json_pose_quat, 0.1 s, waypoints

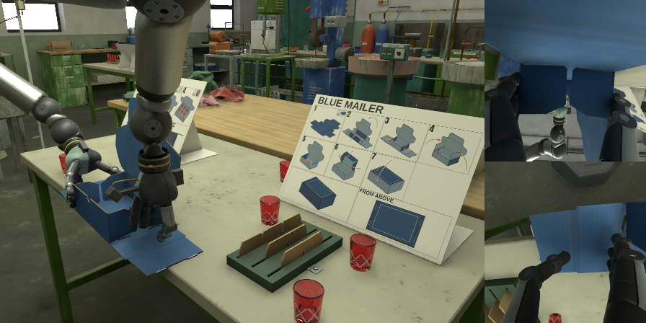R 451 -216 819, 0 0 -100, 5 100 0, 59, tips 0 -1 140, 23 78 145, 0 76 145, -23 78 145. L 464 86 826, -1 -88 -47, 100 -1 -1, 126, tips 0 82 141, 23 -72 145, 0 -76 145, -23 -79 143. Base. Camera 99 -823 1220, 65 68 -33, 72 -69 -1
{"right": {"position": [0.451, -0.216, 0.819], "rotation": [0.002, 0.026, 1.000, 0.001], "gripper": 0.059, "thumb": [0.000, -0.001, 0.140], "index": [0.023, 0.078, 0.145], "middle": [0.000, 0.076, 0.145], "ring": [-0.023, 0.078, 0.145]}, "left": {"position": [0.464, 0.086, 0.826], "rotation": [0.358, 0.610, 0.605, -0.367], "gripper": 0.126, "thumb": [0.000, 0.082, 0.141], "index": [0.023, -0.072, 0.145], "middle": [0.000, -0.076, 0.145], "ring": [-0.023, -0.079, 0.143]}, "base": [0.000, 0.000, 0.000]}

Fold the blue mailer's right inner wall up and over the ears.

{"right": {"position": [0.440, -0.263, 0.825], "rotation": [0.008, 0.018, 0.999, 0.047], "gripper": 0.060, "index": [0.023, 0.077, 0.146], "ring": [-0.023, 0.076, 0.146]}, "left": {"position": [0.463, 0.085, 0.824], "rotation": [0.357, 0.613, 0.601, -0.368], "thumb": [0.000, 0.072, 0.147], "index": [0.023, -0.058, 0.149], "middle": [0.000, -0.073, 0.147], "ring": [-0.023, -0.077, 0.144]}}
